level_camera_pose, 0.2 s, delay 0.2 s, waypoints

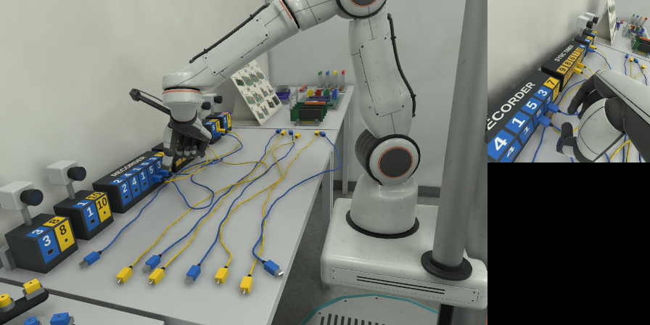R -235 352 929, -39 92 6, 22 3 97, 8, tips 24 46 155, 25 88 157, 9 61 105, -14 57 94, -30 55 85. Base. Camera 429, -3 36 93, 100 8 0
R441588482461592506522503597008t500500500i500500500m500500500r500500500l500500500 B500500500

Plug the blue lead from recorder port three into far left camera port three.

R436588467458591501494496600009m500500501r500501499
